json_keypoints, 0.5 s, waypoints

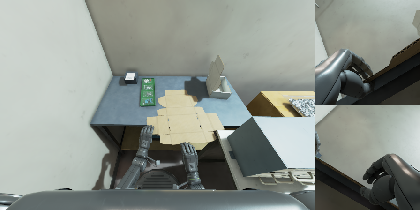R 284 -151 10, 92 12 -37, 36 5 93, 14, tips 14 32 124, 20 62 125, 4 60 125, -13 61 122, -28 60 109. L 403 36 5, 91 -24 -34, -33 9 -94, 12, tips 15 -33 124, 21 -60 125, 4 -60 126, -12 -59 122, -28 -60 109. Base. Head 0 50. Camera 63 0 664, 65 0 -76, 0 -100 0
{"right": {"points": [173.1, -165.9, 53.7, 277.6, -152.2, -6.2, 290.1, -150.5, 25.9], "thumb": [14.4, 31.7, 124.1], "index": [19.6, 62.0, 125.0], "middle": [4.1, 60.3, 124.8], "ring": [-12.8, 61.2, 122.1], "little": [-27.8, 60.0, 109.3]}, "left": {"points": [293.6, 64.5, 46.1, 397.6, 37.7, -10.0, 408.2, 34.7, 20.5], "thumb": [15.4, -32.6, 124.2], "index": [20.9, -60.1, 125.5], "middle": [4.4, -59.9, 125.6], "ring": [-12.1, -58.5, 121.7], "little": [-28.1, -60.4, 109.3]}, "base": [0.0, 0.0, 0.000], "head": [0.000, 0.872]}

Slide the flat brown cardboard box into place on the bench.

{"right": {"points": [172.6, -259.9, 61.0, 271.8, -264.6, -10.8, 292.3, -265.6, 35.4], "thumb": [15.4, 23.9, 124.1], "index": [21.0, 69.8, 125.3], "middle": [4.1, 70.0, 125.1], "ring": [-12.8, 70.6, 121.4], "little": [-27.7, 71.5, 109.3]}, "left": {"points": [290.9, 64.3, 24.0, 402.0, 35.6, -12.3, 406.3, 34.5, 7.2], "thumb": [15.0, -40.2, 124.3], "index": [21.0, -54.2, 125.5], "middle": [4.4, -55.8, 124.9], "ring": [-13.1, -54.7, 121.8], "little": [-27.1, -53.4, 109.3]}, "base": [0.0, 0.1, 0.000]}
